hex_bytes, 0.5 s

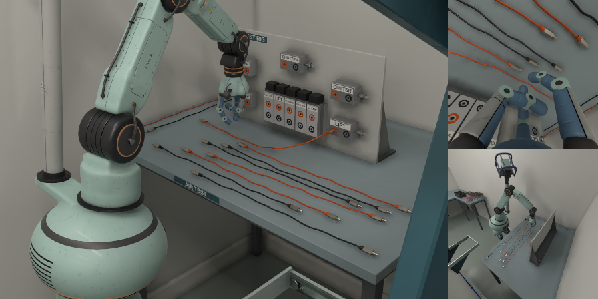R 5 677 1652, -2 100 2, -71 -3 70, 26, tips 0 29 102, 15 9 147, -15 9 146. Base. Camera 778, -2 43 90, 100 4 0

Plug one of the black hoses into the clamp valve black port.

80084C8F78007FF7EBD03800800800800800800800800800800800800
